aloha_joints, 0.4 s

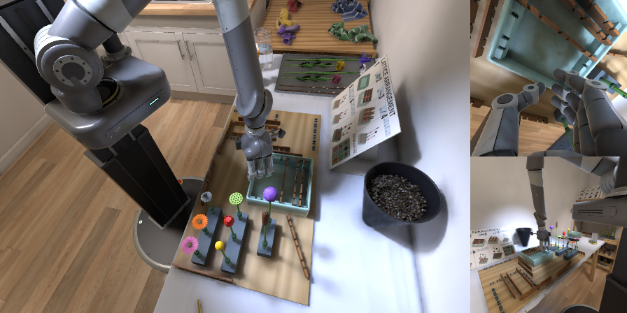R joints -69 59 -31 121 64 21 14, 411 222 122, 10 -14 -99, 78 -60 16, 11, tips 0 -18 176, 30 16 178, 0 16 178, -30 16 178. Torso joints 927. Base. Camera 682 -148 835, -42 42 -80, 79 60 -10
[-1.196, 1.030, -0.548, 2.115, 1.114, 0.373, 0.247, 0.07, 0.000, -0.018, 0.176, 0.030, 0.016, 0.178, 0.000, 0.016, 0.178, -0.030, 0.016, 0.178, 0.927, 0.000, 0.000, 0.000]

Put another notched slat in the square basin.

[-1.351, 1.106, -0.671, 2.177, 1.136, 0.557, 0.735, 0.07, 0.000, -0.018, 0.176, 0.030, 0.016, 0.178, 0.000, 0.017, 0.178, -0.030, 0.016, 0.178, 0.927, 0.000, 0.000, 0.000]
